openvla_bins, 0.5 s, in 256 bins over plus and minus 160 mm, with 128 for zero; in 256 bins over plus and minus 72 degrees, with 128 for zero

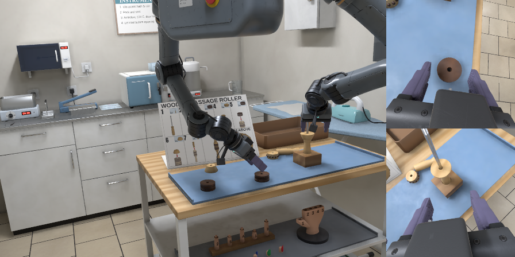R 450 -4 1314, 21 53 82, 97 0 -25, 68. L 235 130 1301, 68 63 39, 33 21 -92, 69. Base. Camera 536, -6 -97 -25

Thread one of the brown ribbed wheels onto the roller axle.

136 104 44 129 105 122 185 129 128 127 128 128 128 186 128 128 128
